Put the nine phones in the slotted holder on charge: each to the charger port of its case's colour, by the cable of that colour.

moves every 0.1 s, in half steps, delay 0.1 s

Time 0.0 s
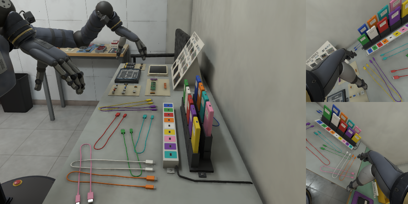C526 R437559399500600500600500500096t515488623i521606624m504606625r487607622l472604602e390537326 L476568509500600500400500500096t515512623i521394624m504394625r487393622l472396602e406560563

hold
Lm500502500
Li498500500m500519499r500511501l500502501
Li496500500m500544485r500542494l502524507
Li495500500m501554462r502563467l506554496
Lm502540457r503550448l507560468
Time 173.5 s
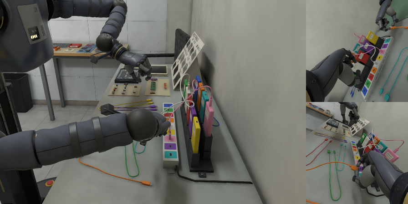C526 R496603408486588545546465582004t517533606i518560608m506545563r490542556l478542551e418573345 L492581463550587498434539564014t518474606i517432608m506457574r490460566l479461560e459521556

R475500589549518534500 L468498437514532490500e533492455
R473500591547516532500 L464504439512532490500e530494449
R475500585541514527500 L468512445510528490500
R477500577531512521500 L477518455508522492500
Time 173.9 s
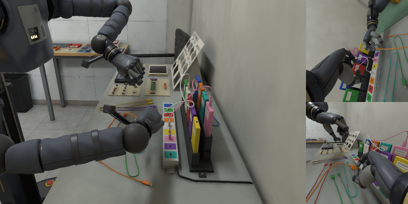C526 R490601428475562574565454560004t517533606i518560608m506545563r490543556l478542551e412583356 L485581450556583494454537581014t518474606i517432608m506457574r490460566l479461560e466521546

R482500561521508515500 L487518468506514496500
R487498542512504510500 L497514478504508498500
R495498522506502504500 L502508486
hold
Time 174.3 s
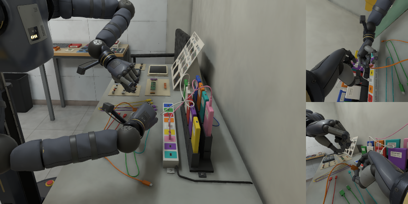C526 R487601440473548583573453550004t517533606i518560608m506545563r490543556l478542551e409587361 L483584443558581492463534587014t518474606i517432608m506457574r490460566l479461560e468523541

hold
hold
L500512504492506492500t500495500i501505500
L500524506484512487500
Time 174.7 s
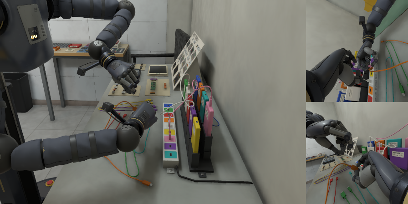C526 R487601440473548584573453550004t517533606i518560608m506545563r490543556l478542551e409587362 L484585443559580489466537586013t518473606i518433608m506457574r490460566l479461560e467524542

L500532510477518481500i500505500e464556547
R498500502 L500534508475522477500e458560547
L498542500479518481500t500499500e467558527
L500542490488512488500t500502500i501502499l500500499e480550505
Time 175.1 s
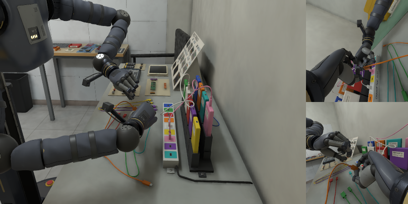C526 R487601441473548584573453550004t517533606i518560608m506545563r490543556l478542551e409587361 L484592443567568469483554582006t518469606i518438608m506457574r490460566l479461560e460537550

L501532484494506494500t500495497i501508496m500500498r500500498l500499498e494534492
L502520486t500499499i500502499m500499500r500500499l500499500e500520488
Lt501494498i501505498m500500498r500500498l500500499
L500502498t500501502i499496502m500500501r500500501l500500501
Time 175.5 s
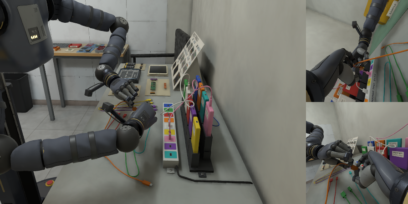C526 R487601440473548584573453550004t517533606i518560608m506545563r490543556l478542551e409587361 L484597441568565466487557581002t518466605i519442606m506457573r490460565l478461559e459541548

hold
R500500500 L500500500t499503502
hold
Rt500508495 Lt500496500i501504500
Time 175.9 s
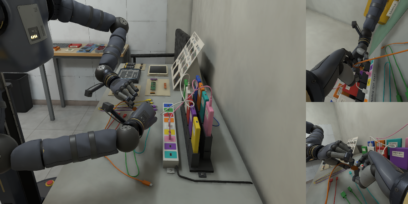C526 R487601440473548584573453550004t517533606i518560608m506545563r490543556l478542551e409587361 L484597441568565466486557581005t517468607i518439608m506457574r490460566l478461560e459542548

L502500502t500495500
Li500505500
Lt500499500i500505500
L502500500t500504500i500505500
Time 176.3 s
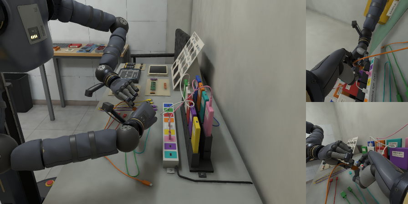C526 R487601440473548584573453550004t516534606i518560608m506545563r490543556l478542551e409587361 L484597441568565466486557581000t517463607i519444608m506457574r490460566l478461560e459542549

Li501505500
Lt501493495i502507495m500500499r500500499l501500499
Lt502481489i503515489m500500497r500500497l501500497
Lt503477486i504517486
